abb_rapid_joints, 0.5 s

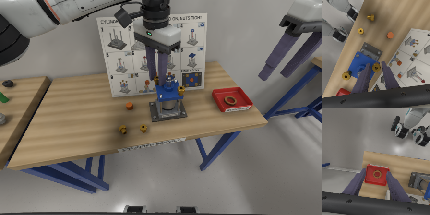R joints 124 54 -105 91 -70 102 -154, 463 -322 198, 0 0 -100, -19 98 0, 62. L joints 102 9 -87 69 -80 99 -161, 511 17 140, 0 0 -100, 67 74 0, 33. Torso joints 280. Base. Head 0 50. Camera 147 1 424, 64 1 -77, 1 -100 0
T_ROB_R: MoveAbsJ [123.5,54.2,-105.2,91.4,-70.5,101.9,-154.4], vmax, fine, tool0;
T_ROB_R: g_MoveTo 62.2;
T_ROB_L: MoveAbsJ [102.0,8.6,-87.0,68.9,-80.4,98.8,-161.0], vmax, fine, tool0;
T_ROB_L: g_MoveTo 33.3;
Set_torso [279.7];
Set_base [0.0,0.0,0.0];
Set_head [0.5,50.3];

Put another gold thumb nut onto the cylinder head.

T_ROB_L: MoveAbsJ [103.6,8.0,-86.1,67.4,-79.5,100.5,-162.0], vmax, fine, tool0;
T_ROB_L: g_MoveTo 33.5;
Set_base [-0.1,0.0,0.0];
